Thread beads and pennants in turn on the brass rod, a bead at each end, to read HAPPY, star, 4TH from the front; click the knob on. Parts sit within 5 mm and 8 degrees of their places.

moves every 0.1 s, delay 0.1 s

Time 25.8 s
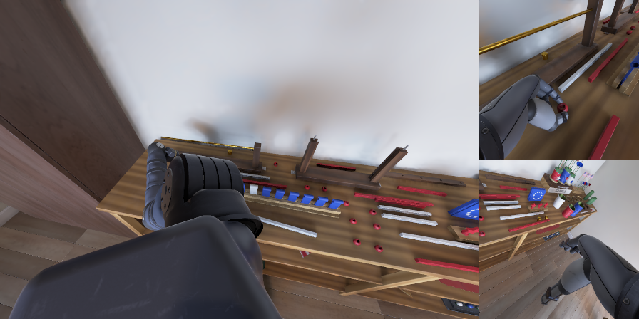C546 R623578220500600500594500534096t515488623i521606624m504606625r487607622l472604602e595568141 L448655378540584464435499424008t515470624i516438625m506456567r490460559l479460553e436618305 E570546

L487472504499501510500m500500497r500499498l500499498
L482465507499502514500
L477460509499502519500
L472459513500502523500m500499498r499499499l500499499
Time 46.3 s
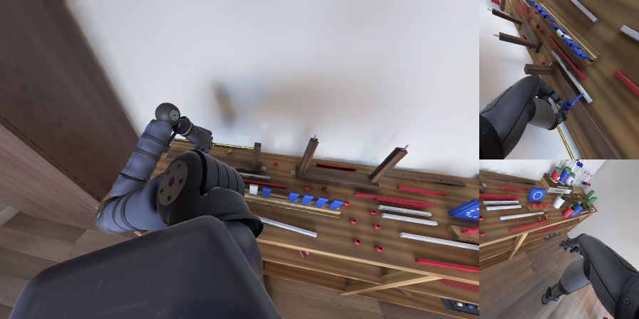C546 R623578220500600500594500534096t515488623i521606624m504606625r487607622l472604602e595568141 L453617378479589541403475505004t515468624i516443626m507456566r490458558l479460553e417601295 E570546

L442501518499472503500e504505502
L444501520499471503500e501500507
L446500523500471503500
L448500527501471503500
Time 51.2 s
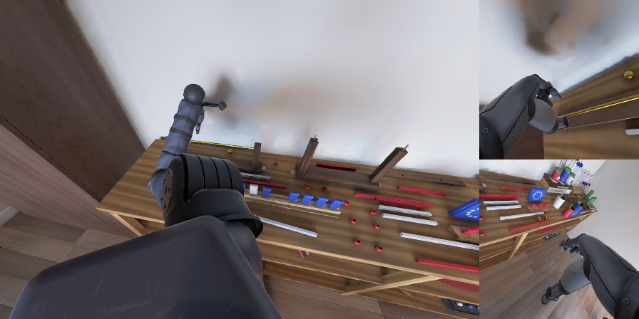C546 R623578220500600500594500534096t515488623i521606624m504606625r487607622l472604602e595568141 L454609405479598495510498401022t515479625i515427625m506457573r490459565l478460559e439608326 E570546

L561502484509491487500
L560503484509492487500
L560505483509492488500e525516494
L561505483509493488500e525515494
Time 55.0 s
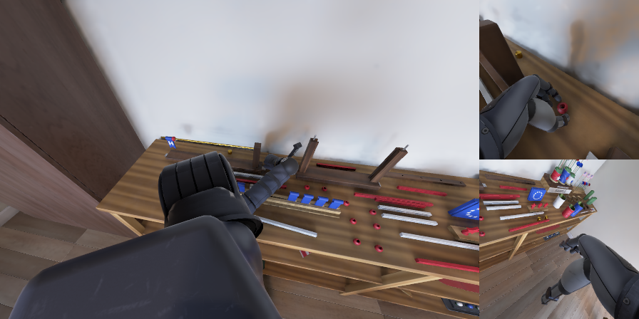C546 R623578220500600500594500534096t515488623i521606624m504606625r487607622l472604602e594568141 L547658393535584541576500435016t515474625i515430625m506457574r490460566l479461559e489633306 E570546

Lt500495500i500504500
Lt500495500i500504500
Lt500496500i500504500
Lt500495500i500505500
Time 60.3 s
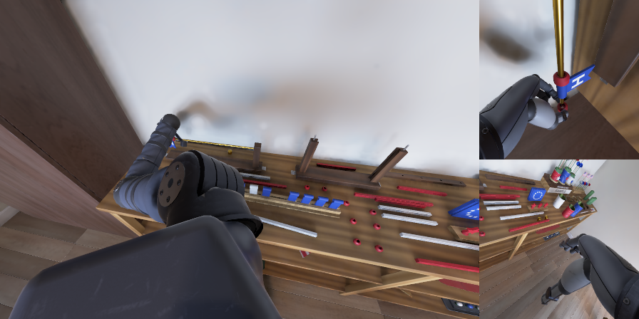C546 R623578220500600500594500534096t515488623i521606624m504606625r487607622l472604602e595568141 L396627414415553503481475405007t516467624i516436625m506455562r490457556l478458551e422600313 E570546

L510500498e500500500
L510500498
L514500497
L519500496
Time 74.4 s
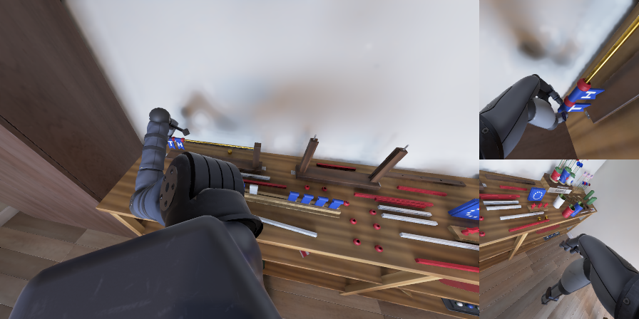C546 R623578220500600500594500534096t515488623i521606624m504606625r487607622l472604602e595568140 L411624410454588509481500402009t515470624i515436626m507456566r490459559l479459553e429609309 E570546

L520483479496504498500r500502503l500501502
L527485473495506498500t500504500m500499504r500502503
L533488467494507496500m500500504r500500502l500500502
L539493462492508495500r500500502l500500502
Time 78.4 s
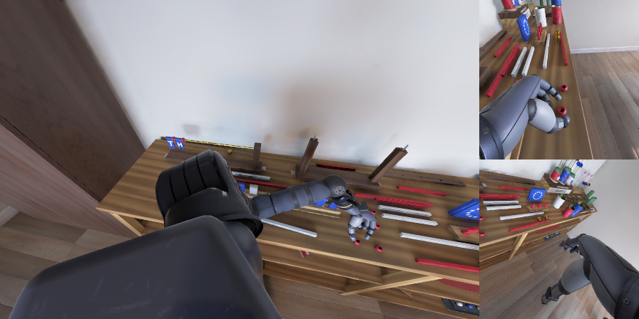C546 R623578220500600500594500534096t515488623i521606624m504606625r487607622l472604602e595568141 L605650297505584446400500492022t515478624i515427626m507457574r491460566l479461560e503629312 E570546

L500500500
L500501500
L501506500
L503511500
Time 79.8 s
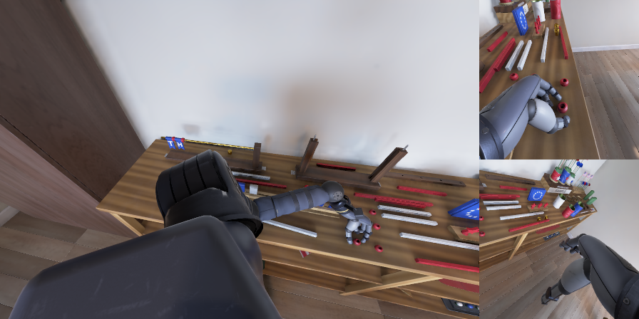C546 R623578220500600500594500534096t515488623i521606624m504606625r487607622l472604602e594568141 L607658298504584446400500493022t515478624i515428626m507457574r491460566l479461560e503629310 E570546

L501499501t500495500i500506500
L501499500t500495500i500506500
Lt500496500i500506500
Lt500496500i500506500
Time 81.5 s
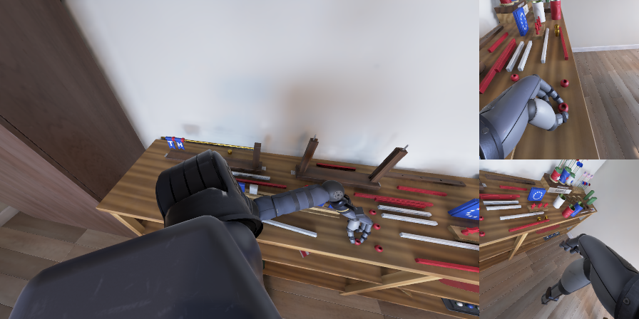C546 R623578220500600500594500534096t515488623i521606624m504606625r487607622l472604602e594568141 L607656298504584446400500492008t515470624i516438625m507456566r491459558l479460553e503629312 E570546

L482473510502498502500
L474468514503497503500m500499498r499499499
L467465518504497505500
L460465522505496507500e481494519
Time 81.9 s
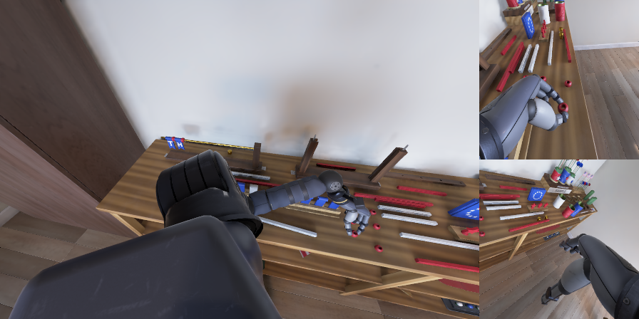C546 R623578220500600500594500534096t515488623i521606624m504606625r487607622l472604602e594568141 L597643303503587450401496488008t515470624i516438625m507456563r490459557l479459551e496628318 E570546

L455467526505496507500r500498499l500499500e478493520
L451471527506496508500
L449474528507495509500
L448477529506495509500
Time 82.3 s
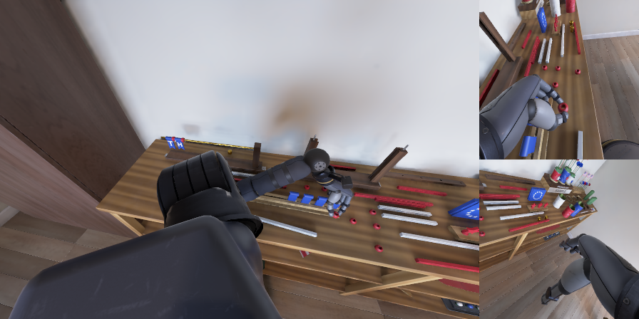C546 R623578220500600500594500534096t515488623i521606624m504606625r487607622l472604602e594568141 L577630315497591458403487480008t515470624i516438625m507455563r490457556l478458551e485623328 E570546

L447480530506495509500
L446482530507495509500e457473528
L446484531507495509500e448461532
L445486531507495510500e448460524
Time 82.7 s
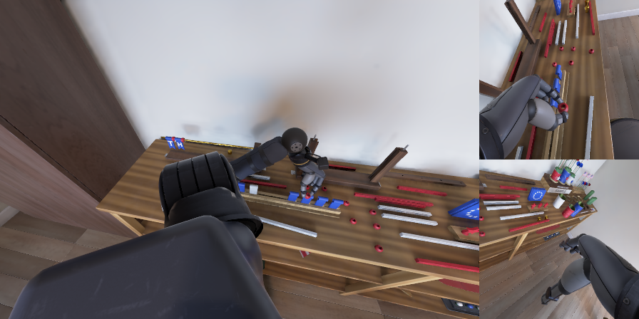C546 R623578220500600500594500534096t515488623i521606624m504606625r487607622l472604602e594568141 L556622327490594466407479471008t515470624i516438625m507455563r490457556l478458551e472616336 E570546

L445487530508495510500e451463513
L446489530508494510500e452466505
L446490530508494510500e455470497
L445491531508494510500e457473491
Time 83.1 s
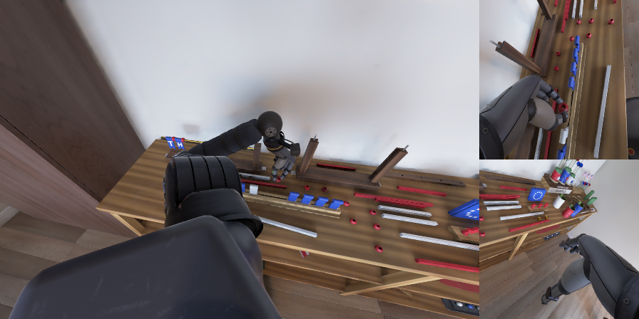C546 R623578220500600500594500534096t515488623i521606624m504606625r487607622l472604602e595568141 L529616342478595477414470458008t515470624i516438625m507455563r490457556l478458551e445598341 E570546

L444492531508494510500e458472487
L444492531508494510500e466482482
L444492531508494510500e475494478
L444493531508494511500
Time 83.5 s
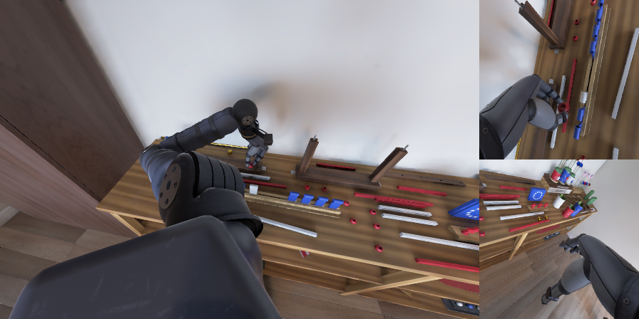C546 R623578220500600500594500534096t515488623i521606624m504606625r487607622l472604602e595568141 L504612356466593486423464447008t515470624i516438625m507455563r490457556l478458551e430591333 E570546

L444494530508494511500
L443494530508493511500
L442495530508493511500
L442496530508493511500e486499480
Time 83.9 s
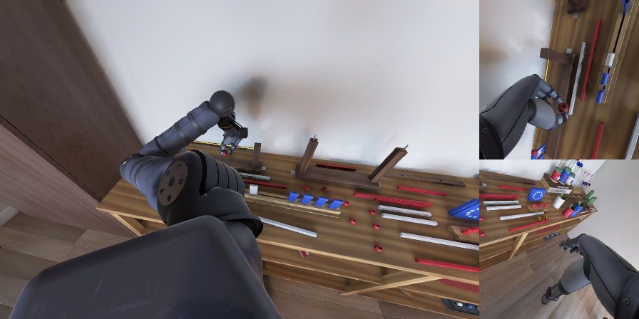C546 R623578220500600500594500534096t515488623i521606624m504606625r487607622l472604602e594568141 L482609368455589492433461436008t515470624i516438625m507455563r490457556l478458551e423590326 E570546

L442496529508493511500e486498480
L442498529508494511500
L441500530509494511500e493504483
L441502529509494510500e500513485
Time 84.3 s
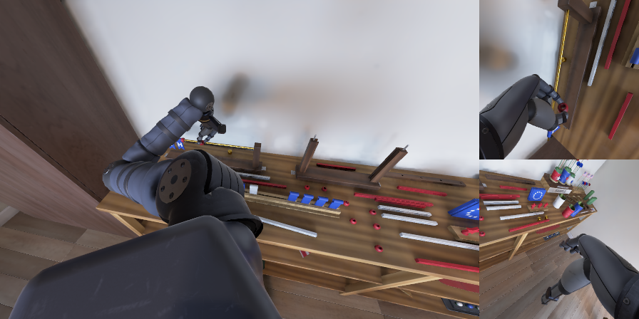C546 R623578220500600500594500534096t515488623i521606624m504606625r487607622l472604602e595568141 L454607383441580498448460424008t515470624i516438625m507455563r490457556l478458551e417590316 E570546

L441505529508494510500e502514487
L441508529508494510500e506516490
L442511528508494510500e511521494
L442515528508494510500e510518496
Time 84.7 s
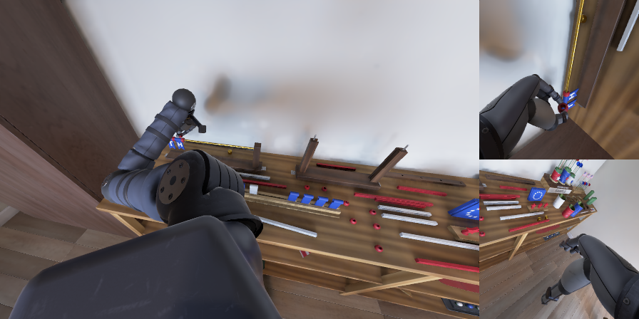C546 R623578220500600500594500534096t515488623i521606624m504606625r487607622l472604602e595568141 L428609396430571501461464415008t515470624i516438625m507455563r490457556l478458551e420597312 E570546

L443518527508494510500t503483495e505509497
L446521526507495510500
L450525524507495510500
L458526520507496508500
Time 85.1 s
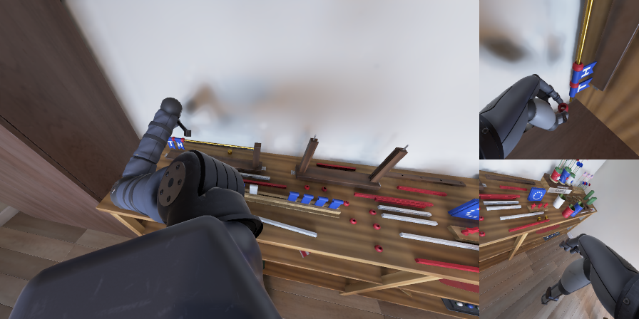C546 R623578220500600500594500534096t515488623i521606624m504606625r487607622l472604602e595568141 L405616408421561502474469409008t516470624i516438625m507455563r490457556l478458551e421599312 E570546

L467525516505497507500
L477522512504498505500
L485519507503499503500
L492512503
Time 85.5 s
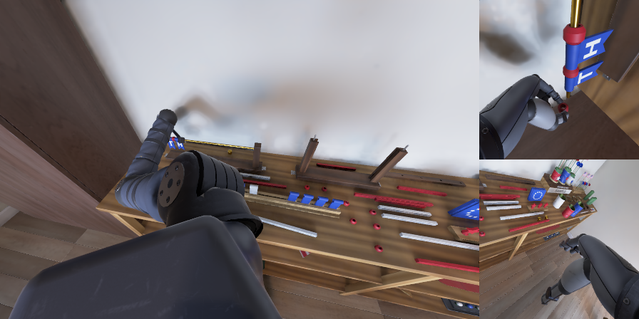C546 R623578220500600500594500534096t515488623i521606624m504606625r487607622l472604602e594568140 L392625415416554502481474405008t516470624i516438625m507455563r490457556l478458551e423601314 E570546

L497505500501500501500
hold
hold
L509500499499500500500
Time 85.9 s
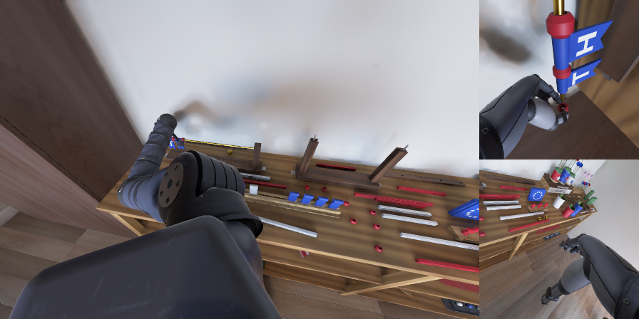C546 R623578220500600500594500534096t515488623i521606624m504606625r487607622l472604602e595568141 L391627416415552503482475405008t516470624i516438625m507455563r490457556l478458551e424601314 E570546

L517499498
L517499498
L513500497
L510500497
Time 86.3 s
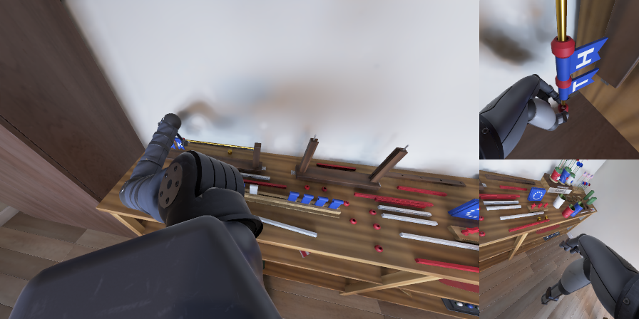C546 R623578220500600500594500534096t515488623i521606624m504606625r487607622l472604602e594568141 L397627415415552502482474405008t516470624i516438625m507455563r490457556l478458551e425603313 E570546

L510500498
L515500498
L519500497
L518500496
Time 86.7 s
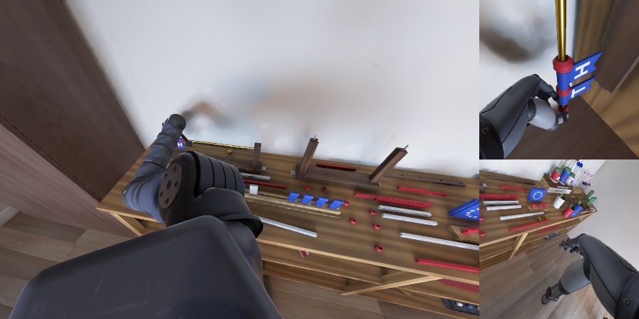C546 R623578220500600500594500534096t515488623i521606624m504606625r487607622l472604602e595568141 L403627414415552502482474405008t516470624i516438626m507455563r490457556l478458551e426605313 E570546

L514500497
L508500498
hold
hold
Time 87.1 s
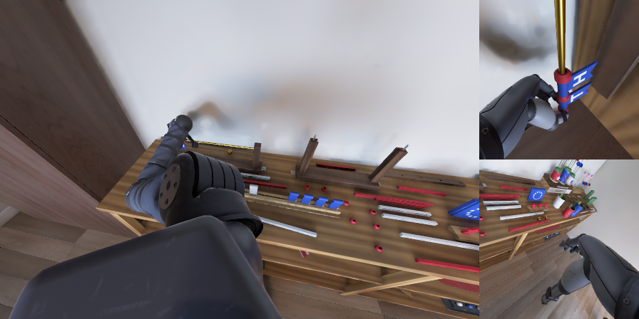C546 R623578220500600500594500534096t515488623i521606624m504606625r487607622l472604602e594568141 L408627412415552502482474405008t516470624i516438626m507455563r490457556l478458551e427606313 E570546

hold
Lt500491498i501509498
L500499501t501500500i500501500
L500498501t500502500i500499500
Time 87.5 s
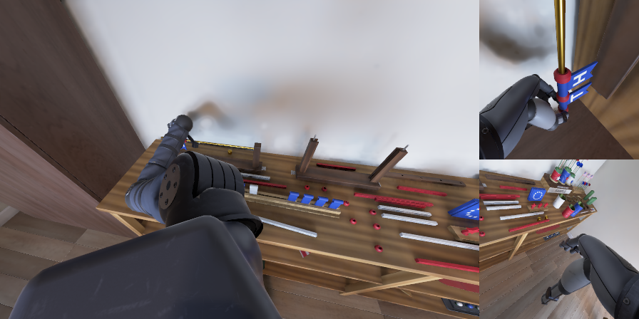C546 R623578220500600500594500534096t515488623i521606624m504606625r487607622l472604602e595568141 L408627412415552502482474405009t516470624i515438626m507455563r490457556l478458551e427606313 E570546

L501497500t500503500i500498500
L506492499499503499500t500503500i500496500
L514487499499507499500t500506500i500492500m500500502r500501502l500501501
L523484496498512498500t499504500m500503504r500504504l500500503
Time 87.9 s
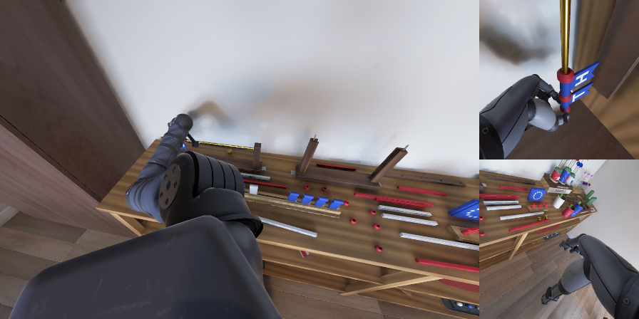C546 R623578220500600500594500534096t515488623i521606624m504606625r487607622l472604602e595568140 L410625412415553504478473406014t516474624i515434626m507455563r490457556l478458551e426605313 E570546

L531483493497517498500i500496499m499502508r500501505l500501504
L539483490496521497500m499501507r500501503l501503504
L545485486495525496500m499499506r500499505l501502505
L550490483495528496500m500500502
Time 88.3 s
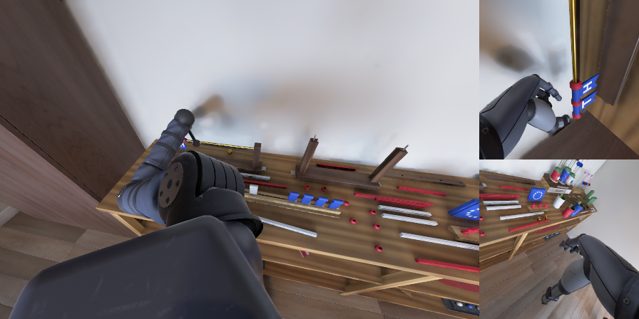C546 R623578220500600500594500534096t515488623i521606624m504606625r487607622l472604602e595568141 L422618410420556521457471415019t515477624i515429625m506458570r490459561l478460555e423603310 E570546

L553495481495529495500m500500502e496501487
L554498479495529495500m500499502r500500502l500500502e502508488
L554500479496530495500m500499502e501505490
L554502478496530495500r500501501
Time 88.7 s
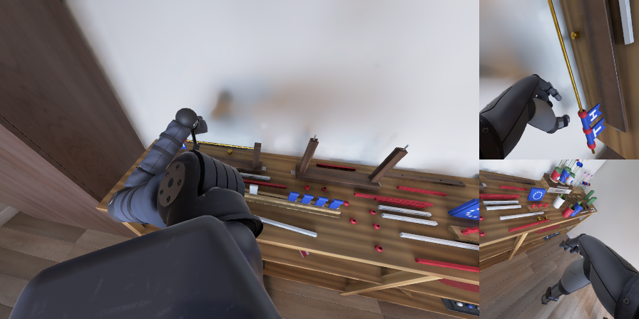C546 R623578220500600500594500534096t515488623i521606624m504606625r487607622l472604602e595568141 L449615402443564551420469449020t515477624i515429625m506457573r490459565l479461559e421604303 E570546

L554504476496529495500r500501501
L555505475496529495500
L556505476496530495500
L557505476496530495500
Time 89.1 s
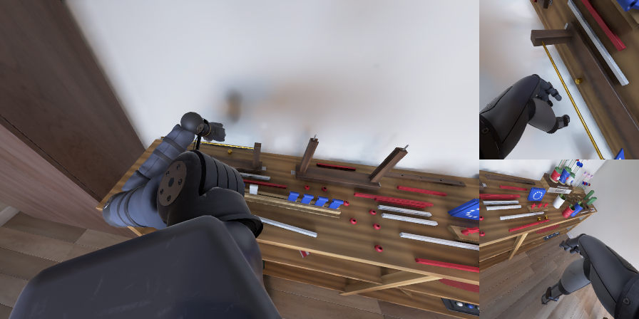C546 R623578220500600500594500534096t515488623i521606624m504606625r487607622l472604602e595568141 L475617392474570567404473491020t515477624i515429625m506457574r490460566l478461560e420602302 E570546

L556506476496529495500
L556505477496529495500
L556505477496529495500e511501526
L555505478495529496500e514501530
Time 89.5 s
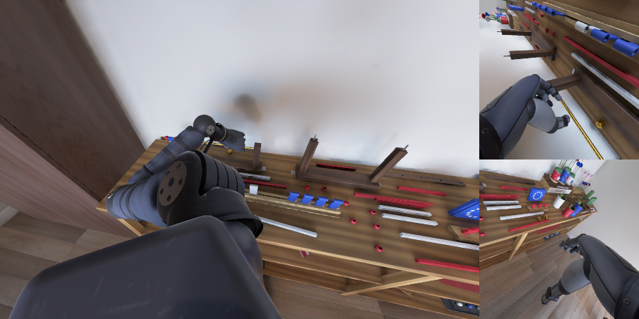C546 R623578220500600500594500534096t515488623i521606624m504606625r487607622l472604602e595568141 L501619381509574567408480535020t515477624i515429625m506456574r490460566l478461560e422601310 E570546

L553505479495530496500
L551505480495530496500
L550505480495530496500
L549505481496530497500
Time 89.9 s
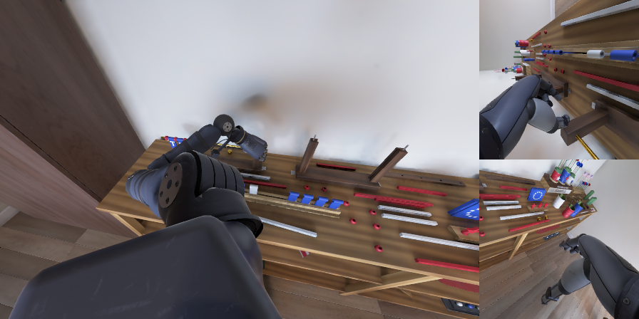C546 R623578220500600500594500534096t515488623i521606624m504606625r487607622l472604602e595568141 L522622371536577553428487569020t515477624i515429625m506456574r490460566l478461560e428600322 E570546

L547506482496529497500
L547507482495528497500
L546507482495526498500
L541506484497521498500
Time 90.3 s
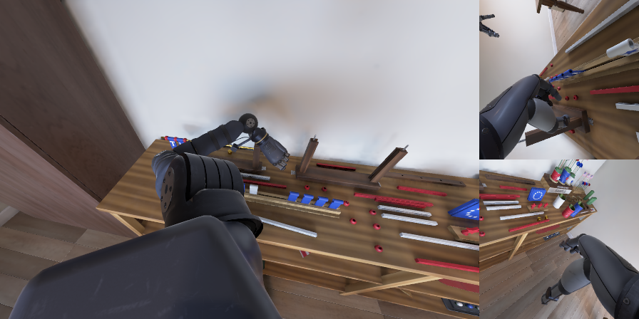C546 R623578220500600500594500534096t515488623i521606624m504606625r487607622l472604602e595568141 L547625361559578522470496595020t515477624i515429625m506456574r490460566l478461560e447596344 E570546

L536505487498517498500
L528504489498512499500
L521503491498508499500
L511502495
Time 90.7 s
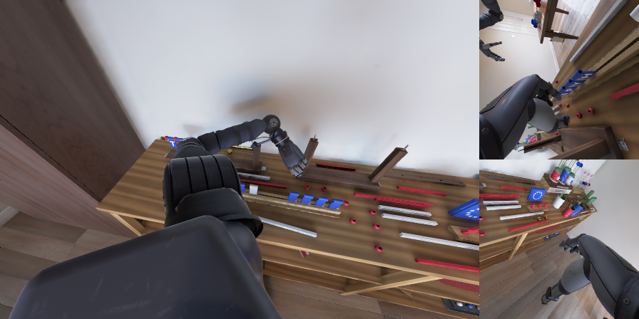C546 R623578220500600500594500534096t515488623i521606624m504606625r487607622l472604602e594568141 L560627355563577506491499600020t515477624i515429625m506456574r490460566l478461560e458594350 E570546

L503501499
hold
hold
B500500499
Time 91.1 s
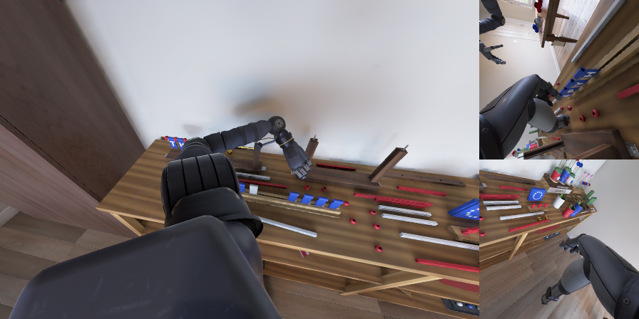C546 R623578220500600500594500534096t515488623i521606624m504606625r487607622l472604602e595568141 L563627354564577503495500600020t515477624i515429625m506456574r490460566l478461560e461595351 E570546

B500500490
B500500473
R500500498 L501499498 B500500455
L502499497 B500500444
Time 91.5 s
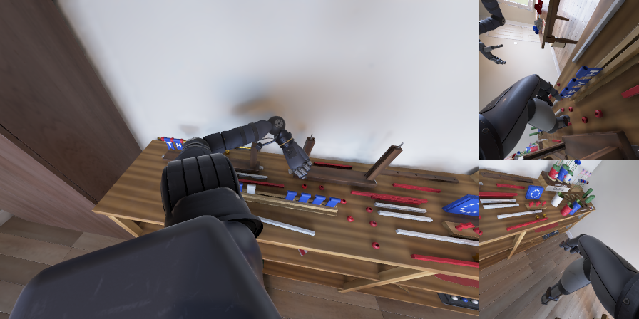C546 R623578220500600500594500534096t515488623i521606624m504606625r487607622l472604602e593568138 L564628353564577503494500600020t515477624i515429625m506456574r490460566l478461560e464595351 E570546

B500500440
B500500443
B500500452
B500500468
